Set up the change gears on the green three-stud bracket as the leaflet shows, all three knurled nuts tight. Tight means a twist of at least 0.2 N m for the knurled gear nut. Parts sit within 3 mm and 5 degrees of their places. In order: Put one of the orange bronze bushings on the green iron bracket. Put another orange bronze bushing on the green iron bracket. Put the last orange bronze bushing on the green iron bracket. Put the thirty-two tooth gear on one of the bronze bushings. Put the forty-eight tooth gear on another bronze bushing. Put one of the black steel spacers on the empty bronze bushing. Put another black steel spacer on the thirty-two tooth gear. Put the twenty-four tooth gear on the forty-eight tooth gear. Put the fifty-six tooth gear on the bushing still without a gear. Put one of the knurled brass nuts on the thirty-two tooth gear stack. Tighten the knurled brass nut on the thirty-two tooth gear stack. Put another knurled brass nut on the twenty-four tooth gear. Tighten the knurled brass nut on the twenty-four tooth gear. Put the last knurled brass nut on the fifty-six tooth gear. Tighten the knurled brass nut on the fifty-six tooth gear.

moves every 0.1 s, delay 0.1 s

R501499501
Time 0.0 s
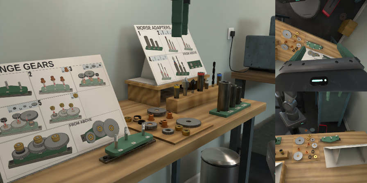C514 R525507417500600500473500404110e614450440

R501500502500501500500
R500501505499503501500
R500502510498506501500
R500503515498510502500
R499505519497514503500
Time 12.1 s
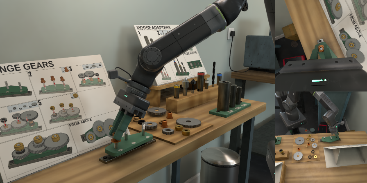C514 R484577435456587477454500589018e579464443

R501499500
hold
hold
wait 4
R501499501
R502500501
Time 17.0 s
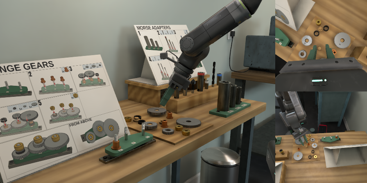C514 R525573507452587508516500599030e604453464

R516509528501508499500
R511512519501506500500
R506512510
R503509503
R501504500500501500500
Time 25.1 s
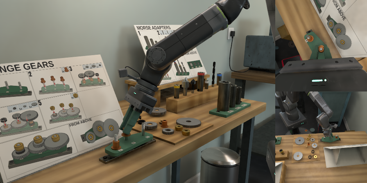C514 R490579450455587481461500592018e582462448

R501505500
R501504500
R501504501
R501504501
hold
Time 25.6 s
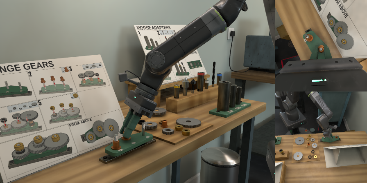C514 R490582450456588481461500592018e580463448

hold
hold
R501500500500500500510
R501500500500500500509
hold
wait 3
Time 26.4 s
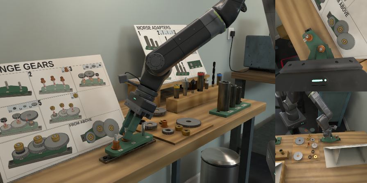C514 R490583450456588481461500592027e579464448

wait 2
R501493500
R501486501
R502477501
R503471502500499500503
R509475510500496500500
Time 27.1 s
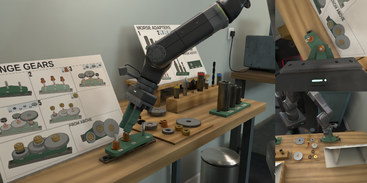C514 R491576450456588481461500592027e583461449

R517483521500492500500
R525492531500489500500
R531500538500487500500
R533503542500486499500
R533504543501486499500
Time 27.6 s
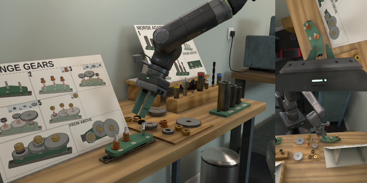C514 R503571465460588473445500583030e592457456

R534505542501486500500
R533505540500486500500
R529505536500487499500
R525507532501489499500
R519510523501491499500
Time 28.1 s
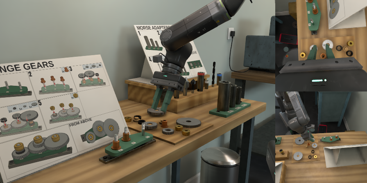C514 R520573487468588465425500567030e595457468

R513513515500493499500
R507512508500496500500
R503508503
R502504500
hold
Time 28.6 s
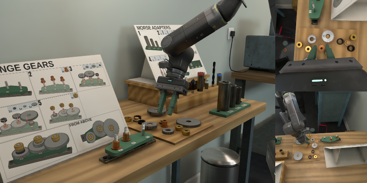C514 R525579493472588462420500560030e592460474

hold
hold
R500505499501500500500
R499511499
R499516499
R500518499
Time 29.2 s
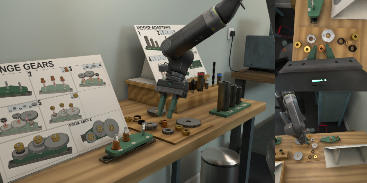C514 R524583493472588463420500560030e590461474

R501514499
R502509499
hold
R501500500
R500499500500500500477
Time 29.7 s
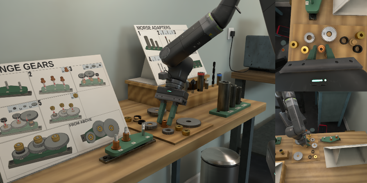C514 R524589493472588463420500560030e586463477

hold
hold
hold
hold
hold
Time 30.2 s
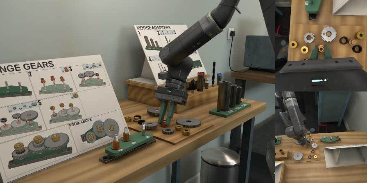C514 R524589493472588463420500560018e586463477

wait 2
R501494499
R501488499
R500477497500504500500
R497468494500508500500
R491465484500512500500
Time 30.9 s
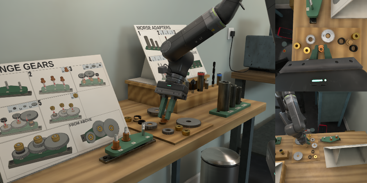C514 R524581492470588464423500563018e589461474

R485467474500515500500
R481474465500517500500
R478482460500517500500
R476489459500516500500
R477494461500516501500
